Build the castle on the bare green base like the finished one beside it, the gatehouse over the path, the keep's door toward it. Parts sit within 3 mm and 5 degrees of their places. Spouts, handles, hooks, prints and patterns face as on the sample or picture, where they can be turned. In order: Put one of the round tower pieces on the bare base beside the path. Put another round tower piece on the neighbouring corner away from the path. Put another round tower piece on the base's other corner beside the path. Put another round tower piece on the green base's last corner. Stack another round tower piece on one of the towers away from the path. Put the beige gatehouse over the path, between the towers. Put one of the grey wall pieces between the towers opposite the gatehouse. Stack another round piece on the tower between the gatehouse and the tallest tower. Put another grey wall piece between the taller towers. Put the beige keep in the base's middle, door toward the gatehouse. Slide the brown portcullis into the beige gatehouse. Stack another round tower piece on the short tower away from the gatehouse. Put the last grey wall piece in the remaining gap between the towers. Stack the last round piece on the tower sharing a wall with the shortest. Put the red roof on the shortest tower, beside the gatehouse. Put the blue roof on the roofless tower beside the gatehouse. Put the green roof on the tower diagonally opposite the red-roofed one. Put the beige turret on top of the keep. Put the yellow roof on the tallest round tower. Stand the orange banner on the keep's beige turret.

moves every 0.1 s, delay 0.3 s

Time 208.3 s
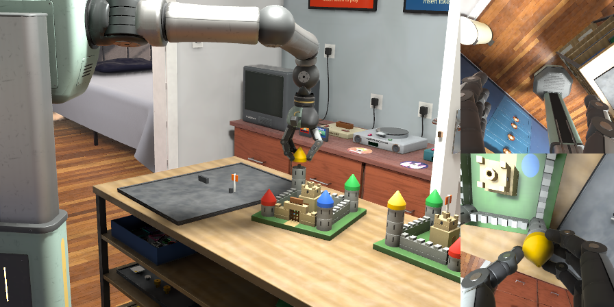C515 R554614672497600500406497535036t500474644i523519646m500528647r477512644e526518610 L330545735500600500599500489126t500576645i523426647m500426647r477426647e280462681

hold
hold
R499499500500500499500
R499500501
R499501501
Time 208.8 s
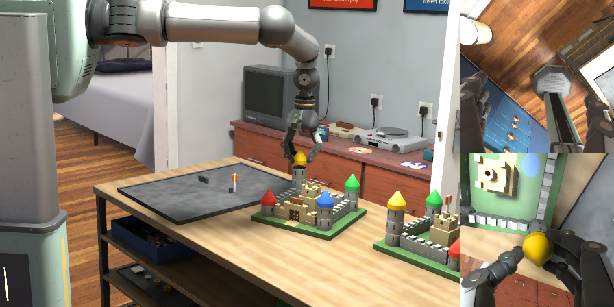C515 R554616672497600500406497534036t500474644i523519646m500528647r477513644e526519610 L330546735500600500599500489126t500576645i523426647m500426647r477426647e279462681

R499501500501500499500
R498502500
R498503499
R499505499
R499506499
